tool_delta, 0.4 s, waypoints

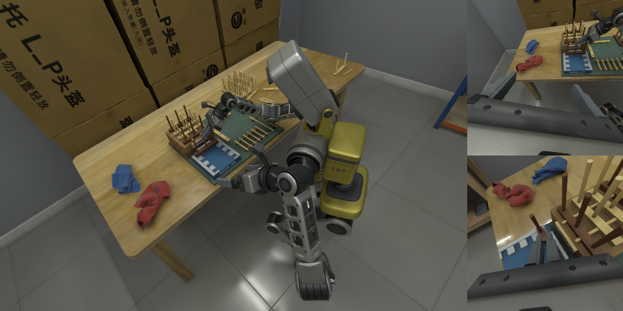R -251 769 844, -69 65 -32, -41 2 91, 7. L -68 565 433, -70 50 52, 71 36 61, 110. Base. Camera 912, -10 74 67, 99 13 0

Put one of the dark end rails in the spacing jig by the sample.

R495500500500500500493 L500500500 B500500500
